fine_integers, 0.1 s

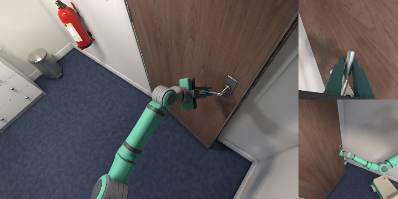R 481 769 959, 76 30 -58, 8 84 53, 18. Camera 281 377 1655, -10 50 -86, 98 -9 -17
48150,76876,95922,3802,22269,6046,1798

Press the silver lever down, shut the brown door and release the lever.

53015,79294,95115,2741,22519,6070,13
